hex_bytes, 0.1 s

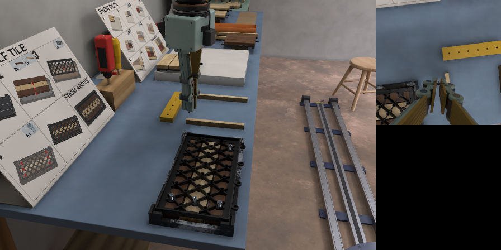R 2 401 832, -2 100 2, 46 -1 89, 8. Camera 452, 0 50 87, 100 1 0

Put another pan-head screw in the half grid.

709700813800800800FFF
